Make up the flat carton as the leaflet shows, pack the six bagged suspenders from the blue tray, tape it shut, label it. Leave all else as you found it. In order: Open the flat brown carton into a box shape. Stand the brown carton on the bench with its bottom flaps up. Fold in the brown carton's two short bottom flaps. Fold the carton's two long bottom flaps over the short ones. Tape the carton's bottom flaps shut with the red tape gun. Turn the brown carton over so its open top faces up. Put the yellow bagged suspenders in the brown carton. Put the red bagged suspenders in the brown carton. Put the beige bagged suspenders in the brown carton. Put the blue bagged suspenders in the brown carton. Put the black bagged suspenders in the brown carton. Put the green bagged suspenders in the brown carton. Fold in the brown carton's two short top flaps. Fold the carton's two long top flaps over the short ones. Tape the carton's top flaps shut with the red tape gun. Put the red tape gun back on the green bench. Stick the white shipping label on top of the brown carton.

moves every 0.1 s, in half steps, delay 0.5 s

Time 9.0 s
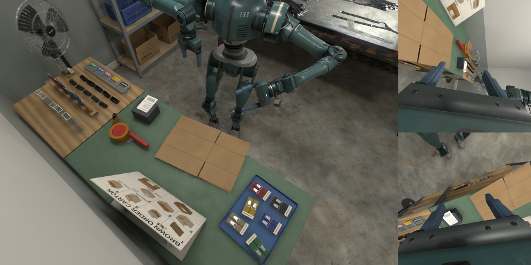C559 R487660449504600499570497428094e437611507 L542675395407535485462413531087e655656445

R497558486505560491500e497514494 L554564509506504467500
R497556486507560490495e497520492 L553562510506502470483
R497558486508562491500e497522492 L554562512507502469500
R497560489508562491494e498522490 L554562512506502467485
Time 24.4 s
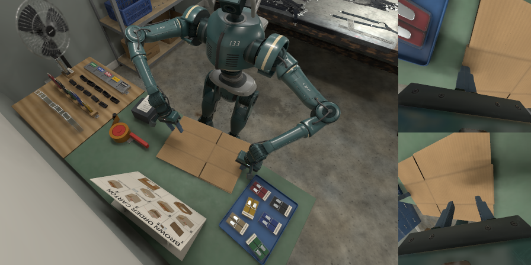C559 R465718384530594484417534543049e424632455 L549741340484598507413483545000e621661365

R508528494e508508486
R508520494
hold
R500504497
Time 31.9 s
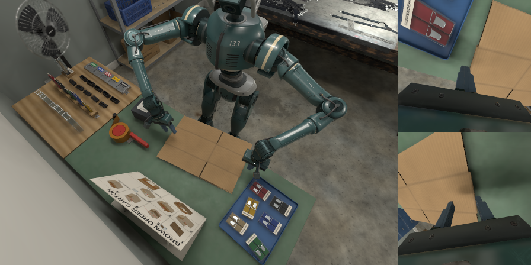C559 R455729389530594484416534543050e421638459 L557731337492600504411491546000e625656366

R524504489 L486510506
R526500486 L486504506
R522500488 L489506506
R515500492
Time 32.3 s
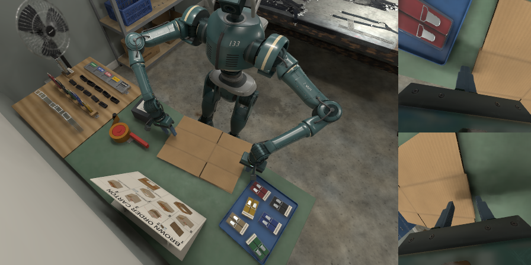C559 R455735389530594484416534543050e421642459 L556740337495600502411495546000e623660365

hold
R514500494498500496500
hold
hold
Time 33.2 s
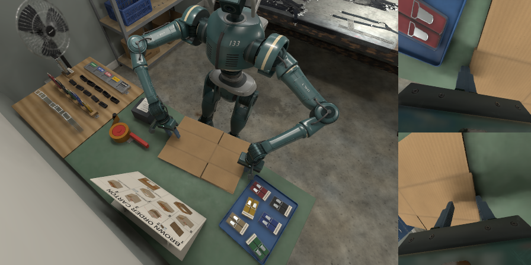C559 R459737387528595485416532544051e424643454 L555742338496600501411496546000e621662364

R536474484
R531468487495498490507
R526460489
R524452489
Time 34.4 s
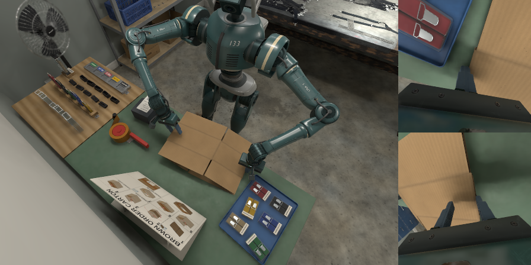C559 R463721385528595485416532544051e425633454 L556742337498600500411498545000e621662365

R511488491 L479504511511502518500
R515474487 L475500510517502532500
R515466484 L469498510520500540500
R513466482 L464496507520500540500
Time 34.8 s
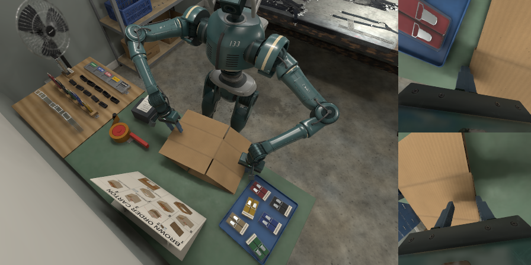C559 R465717384529594485416533543050e425630454 L556742337497600500411498545000e621662364

R509466481 L456496506520502540500
R508466477497500497504 L453496503519502539500
R506470476 L449494502519502539500
R505472474500500497490 L448494501519500539500e486518495
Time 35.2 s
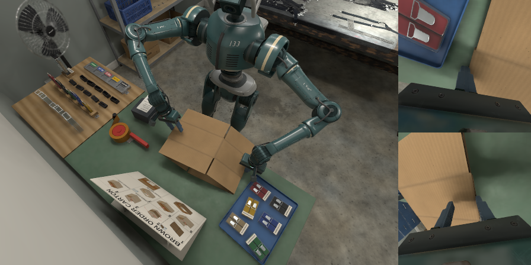C559 R465714384529594485416533544051e425629454 L555742337489599505412488545000e623661366

R507474471500500497492 L443494500519500539500e480522492
R510476466497500497487 L439492498517500537500
R518480457 L431492499515500530500
R527488446500498497497 L428492496512502522500
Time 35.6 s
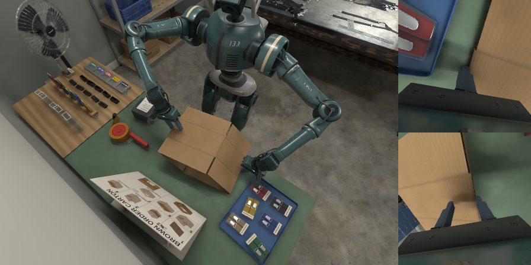C559 R466706380529594484416533544046e426626454 L549741337463591519419458541000e624662367

R544504446 L442494495509502517500
R557518449500500497500 L462492495506500514500
R556530459 L488484492509500519500
R549540464 L511474485514500526500
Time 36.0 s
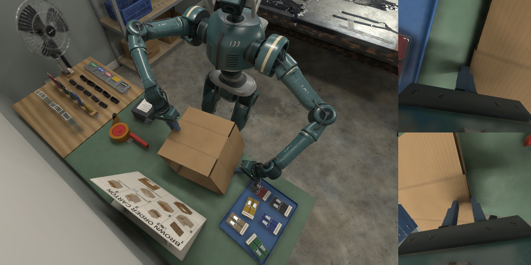C559 R466699374529594484416533544028e429624451 L540741336442576529432435535000e621666366

R543548468 L529470478515500530500
R540554471 L543468471516500533500
R537558477 L545468471517500535500
R532562480 L544468473518500533500
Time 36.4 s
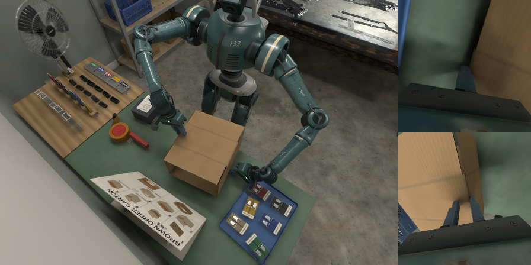C559 R475695365530594485416534543025e436625442 L533740335436570533438428532000e615671364

R535544480 L546470474515500530500
R533534484 L550472475514500526500
R522520491 L533482484509500517500
hold
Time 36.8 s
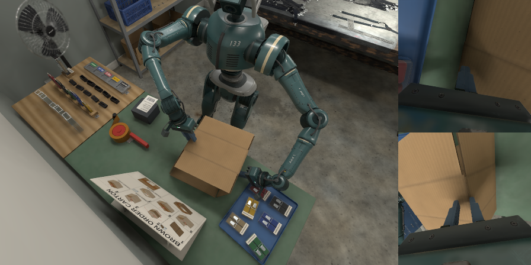C559 R487698358531594483417535543025e444627435 L540733331422549540457413523000e616673366

hold
L499500501500500500500
L500502500
R497496500500500500506
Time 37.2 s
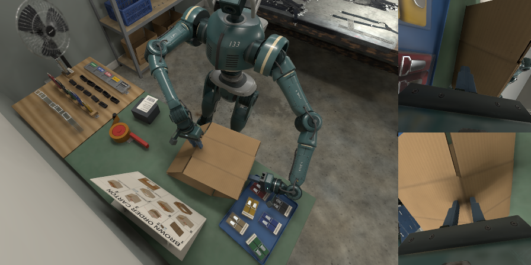C559 R494707354530594484416534543026e450633430 L550727325414527544476404512000e612677366

R486474506
R471450514499500499510
R458436522497500494500
R450436528495500487511e443466548
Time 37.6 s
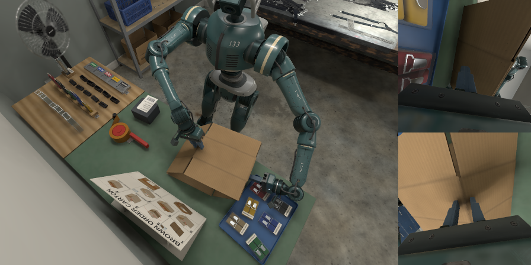C559 R494707354530594484416534543026e451634429 L550726325414526544477403512000e611678366

R441442535491500478500
R434446540485500470512 L500500500500500500511
R431454543483500468500 L499496501500500503500
R434462540483500468510 L497490503503500506525
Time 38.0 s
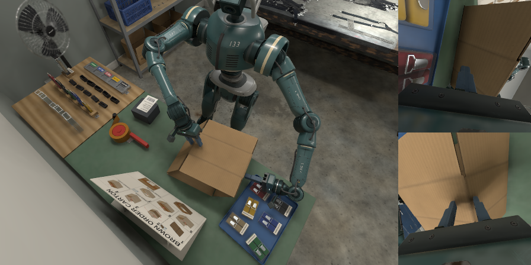C559 R490700356531594483417535543040e449631432 L550726325414526544477403512000e611678366

R436480537484500467500 L496488504505500507500
R436498534483500465509 L496488504505500507521
R438516532481500464500 L495488506503500508500
R442526531481500464508 L495488506505500510518
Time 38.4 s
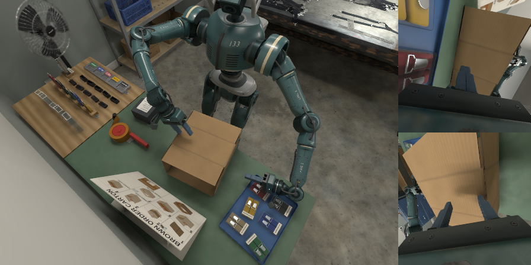C559 R479689362543587477423549540059e433627445 L550726325414526544477403512000e611678366

R450536525483500465500 L496488504505500510500
R460544520483500465505 L496488504505500507518
R471552514483500465500 L496486504505500507500
R479560511483500465506 L496486504503500508518
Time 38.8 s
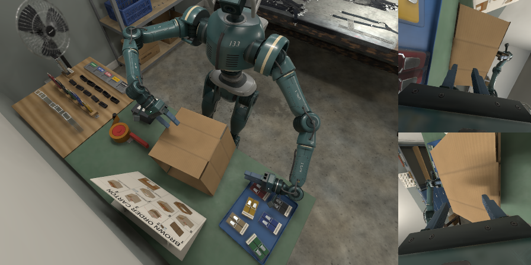C559 R464685371565568466439573531078e420636462 L549724326413520545482402509038e611678366

R490564505483500465500 L496488504505500510500
R497568503483500465506 L496488504505500510518
R501570501483500465500 L497488506505500507500
R499568501483500468500 L496486504505500507518
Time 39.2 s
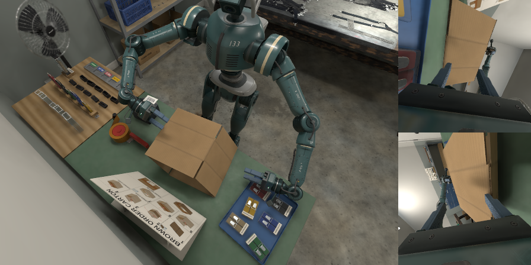C559 R454692376579545458460589520091e416653472 L548721327412514545488401506065e611679366

R497552500488500475500 L496486504503500508500
R500532500492500485500 L496488504503500508500
R501514499495500493500 L497492503503500506500
R500504500499500499503
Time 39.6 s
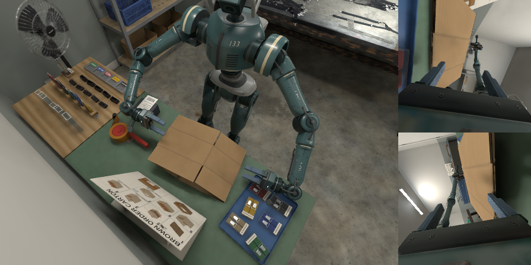C559 R452704378587522455481598510103e420670473 L547719328411507545494400503087e611680367

R500500500500500500503
hold
hold
hold
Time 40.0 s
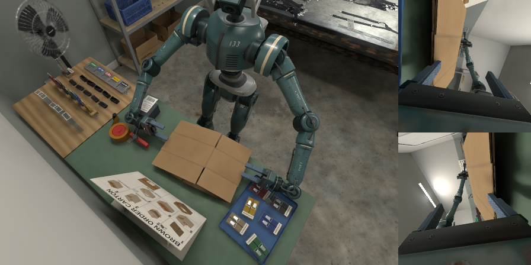C559 R451715378589501454499600500103e429682466 L546716329411501545499400501105e612680368

hold
R493478505 L508478497
R486456506501500501496 L514458494500500500497
R486448506503500506500 L518454492498500496500
R492460503506500511484e467460524 L512468492495500490500
R500482497514500529500 L508492494489500482487
R508498491523500546484 L503514497486500474474
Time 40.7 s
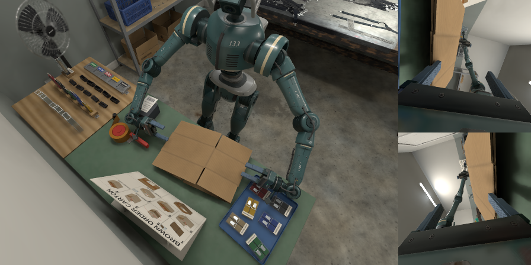C559 R451715378589500454500600500106e430683465 L546715329411500545500400500105e612680368

R515506489526500554500 L501524499485500470500
R514508491528500555484 L500526497483500468479
R511508491528498555500 L500528497483500465500
R508508491529498554484 L501528499483500465483
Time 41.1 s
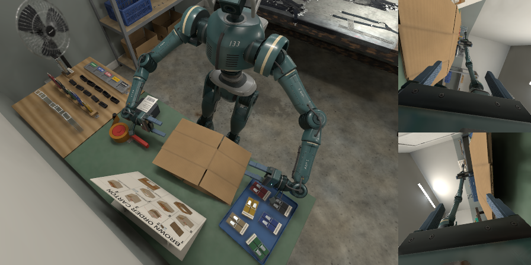C559 R449707379589505454496600502093e424677470 L549708328411504545497400502102e617675368

R510506493529500554500 L503528497483500468500
R510504493528500555494 L503530497484500467483
R507504493528498555500 L503528497483500465500
R505504494526498551500 L504526498483500465483
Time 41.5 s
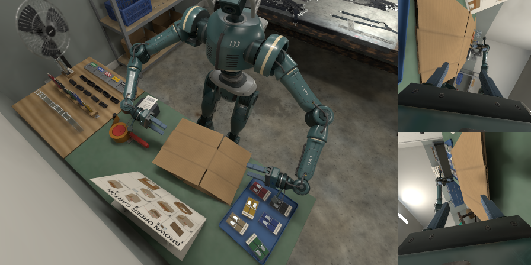C559 R452707377580543458461590520068e418662472 L549711327414527544476404512068e621670368

R503500497520500537500 L504526496482500467500
R501498499511502521500 L504526496482500467483
R499500499505500510500 L503524497484500467500
L506524497483500465484
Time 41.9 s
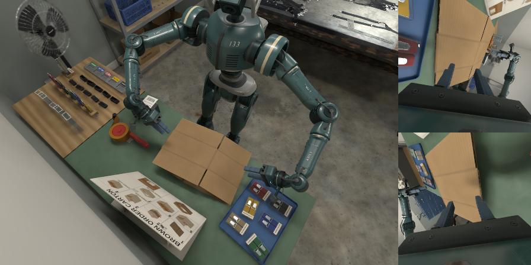C559 R453708376559574469434567534050e419645463 L550717327422549540457413522046e624665367

R500502500500500500500 L507528495481500461500
L508532494477500457500
L508534494474500452500
L510532493475500450500
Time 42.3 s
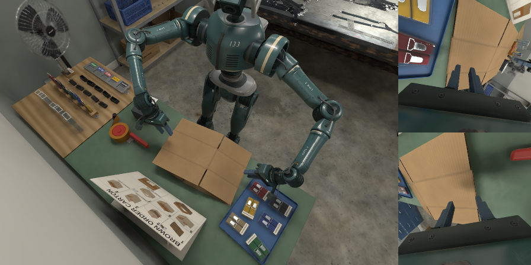C559 R454709375532593483417536542050e425634454 L551722326437571532437429533021e625661367

L507520493483500468500
L503508497492500488500
hold
hold
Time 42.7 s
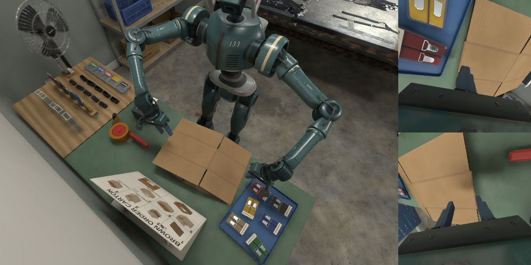C559 R454709375530594484416534543050e425634453 L552729325462590519419457541000e623660366

R500524500 L500512500498500496500
R499548501e504520490 L499524501495500493500
R496562502 L497530503497500492500
R497556500 L497528503497498492500
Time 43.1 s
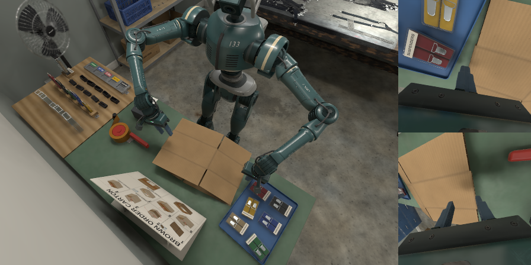C559 R454709375530594484416534543050e425634453 L553733324484598508412482545000e619661363

R501548499 L497526503495498493500
R507538495 L494522503497500494500
R517522491 L493514502
R525506488 L492508503
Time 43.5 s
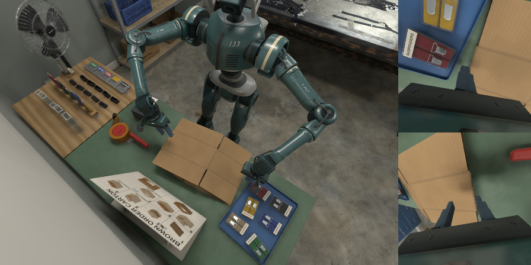C559 R454712375530594484416534543050e425636452 L553735324486599507412485545000e618662363

R526488486 L493504505500500503500
R528478487 L494502503502500504500
R525470488 L496500502503500506500
R525468488 L496500502505500507500
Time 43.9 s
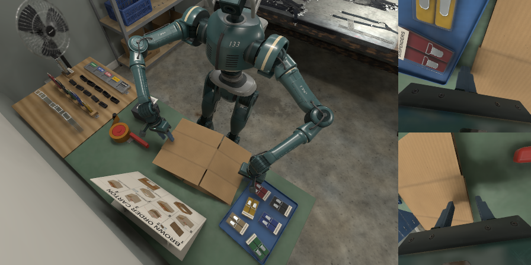C559 R454724374530594484416534543050e426642450 L553741325492600504411491545000e616665362

R518480492
R511494497 L496502502502500504500
hold
hold
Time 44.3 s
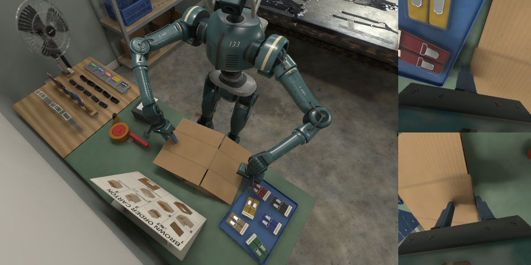C559 R459723372530594484416534543050e429641448 L551742325491600504411490545000e615666362

R513480495 L489498506506500514500
R518460492 L482496508514500526500
R515452492 L474496511517500535500
R508460494501498499496 L471496511517500535500e504502504
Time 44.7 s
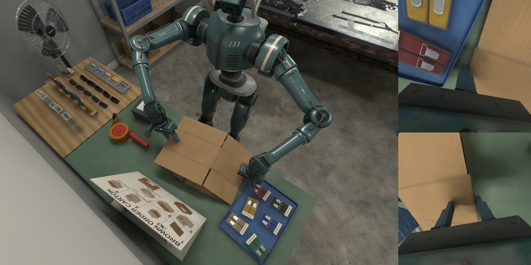C559 R461718370530594484416534543050e430638447 L551742325488599506412487545000e616666363

R504466496 L467496513517500535500
R504468496500498500491 L466494510516500533500
R504470496 L467494513516500533500
R505472494500500503486 L461494513517500535500
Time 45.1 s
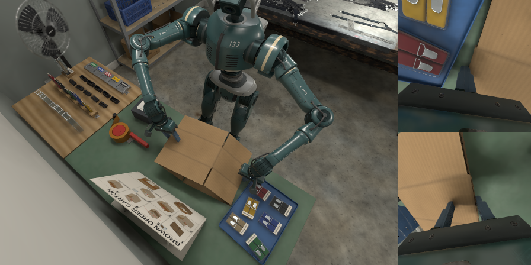C559 R463714369530594484416534543051e430636446 L550742326480597510413478544000e617666363

R509474490 L457494515517500532500
R515478487503500506482 L450492519514500529500
R529488480 L451492518511500521500
R544498475 L455490516508500515500
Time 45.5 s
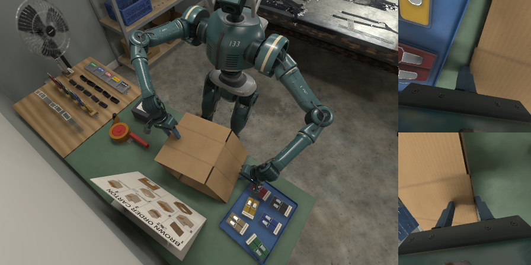C559 R464706368532594484417535542047e430632447 L545741328458588521421453540000e618667364

R546506477 L469490510505500510500
R537518483
R519522491 L489498503502502504500
hold
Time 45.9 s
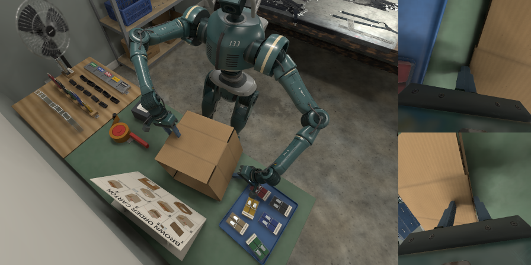C559 R466699366533593482417537542042e431630446 L537741331441575530433434534000e616672365

R497520503 L490498505501500501500
hold
hold
hold
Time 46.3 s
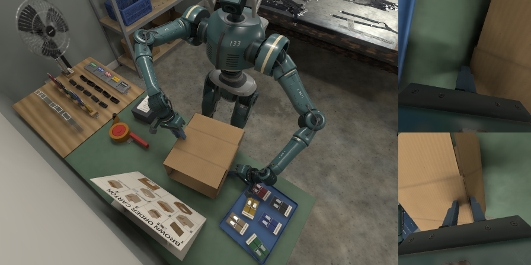C559 R475696361532593483417536542028e437629441 L532740332436570532438428531000e614674365

R518524492 L508492494506500508500
R537528483 L523482486509500517500
R547534478 L539476479512500525500
R544534478 L546474477515500528500
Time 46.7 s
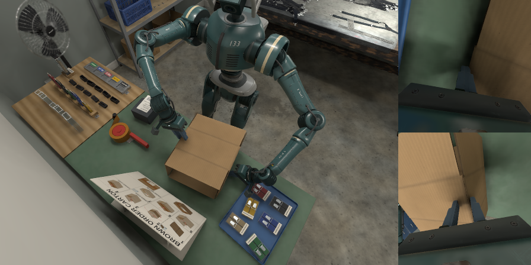C559 R476696360531593483417536542027e438629440 L531740333435569532439428531000e614674365

R540536483 L546472477517500529500
R537536483 L542470478515500530500
R533538484 L542472478514500529500
R528538487 L544476478512500525500
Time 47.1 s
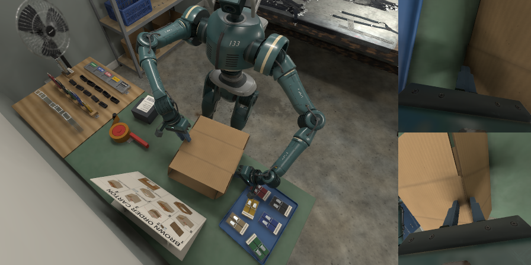C559 R481698358531593483417536542026e441629437 L534737331430562535445422528000e614675366

R525530488501500501500 L542478478512500522500
R524524489 L537480483511502521500
R514516494 L522488488
R506508497 L507496495502500504500
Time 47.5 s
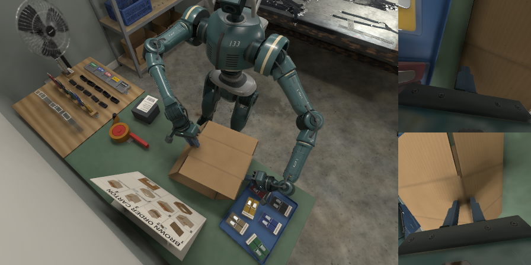C559 R489701353531593483416536542026e448633432 L543731327420544540461410520000e614677367

R500502500
hold
hold
R486474506500500500506
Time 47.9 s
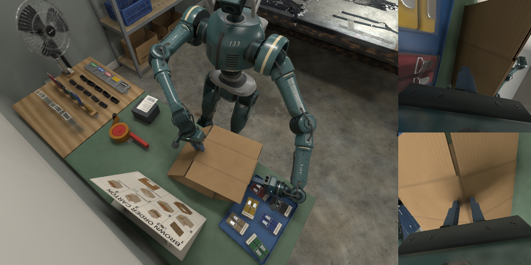C559 R495708351531594484416534542025e454637428 L552726322413525544478403511000e608680365

R471446514500500500513e474458520
R457432520498500496500
R452438526495500490509
R439444534492500482500
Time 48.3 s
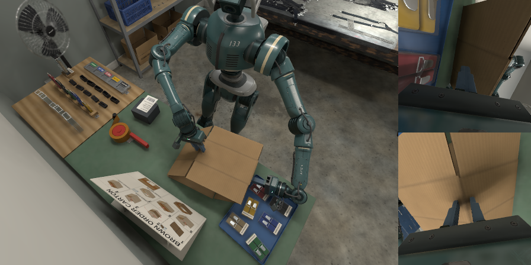C559 R496708350530594484416534542026e454637427 L552726322413524543479403511000e606680365

R428450543488500475510 L500500500500500500511
R423452546486500471500 L496496504501500501500
R427458544486500471509 L492490506503500506525
R430470541486498471500 L490488507505500507500
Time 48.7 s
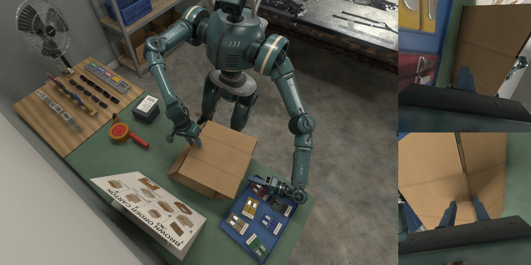C559 R489698354532593483417536542043e449631431 L552726322413524543479403511000e607681365

R432486538486498468509 L490488507505500507520
R432504535484500467500 L490488507503500508500
R435518533483500465508 L490488507503500508518
R442530528481500464500 L489486509503500508500
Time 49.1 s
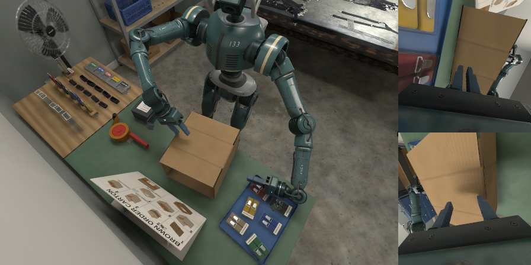C559 R477688361546586476424552539057e432630446 L552726322413524543479403511009e607681365

R451536523483500465507 L489486509505500507518
R463544520483500465500 L492488509505500507500
R471550514483500465505 L492488509505500507518
R482560508483500465500 L490488507503500508500
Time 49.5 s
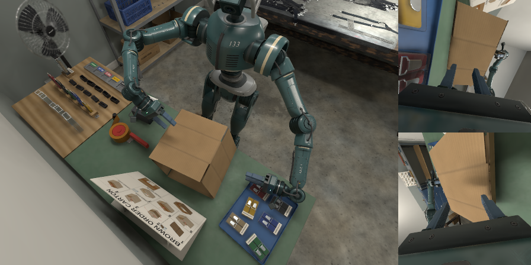C559 R461685371566568466439574530079e419639462 L550723324412517544485401508042e608681366

R490564505483500465506 L489488509503500508518
R497568503483500465500 L489488509503500508500
R497568503484500467504 L490486507505500507518
R497562500485502470500 L490488507505500507500
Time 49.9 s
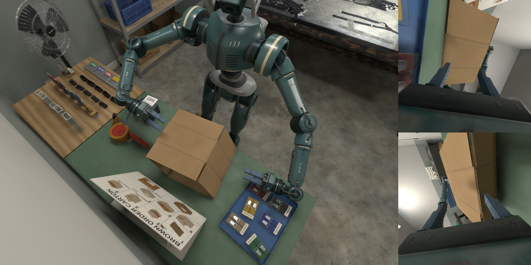C559 R452692375579547460458588521089e416655471 L548720326411512545489401505065e610682367

R497552500488502475500 L490488507505500507500
R499532501492500485500 L495492506503500506500
hold
hold
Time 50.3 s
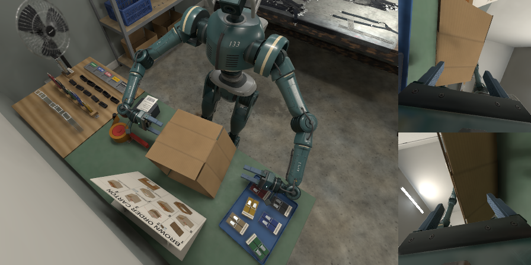C559 R449706377588517456485599507104e422672470 L545717328411505545496400502096e611683368

R500500500
L496500502
R506500497 L474500514
R510500495 L452500526
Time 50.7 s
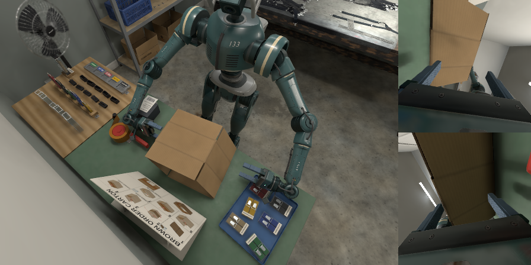C559 R448715377589500455500600499104e432683461 L544715329411500545500400500105e611683369

R513500495 L439500534
R515500495 L442500531e504500504
R528500487 L461500521
R542500481 L483500509
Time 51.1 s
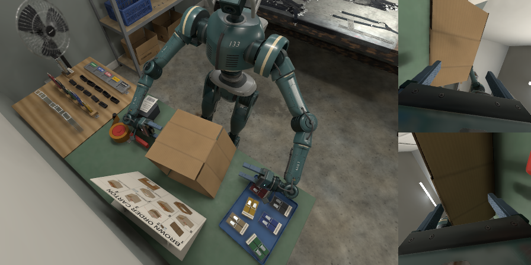C559 R449715377589500455500600500104e432683461 L543715329411500545500400500105e611683369

R550500475 L496500502
R549500477e505500491 L497500500
R553508475 L492502503
R554516474 L487502505
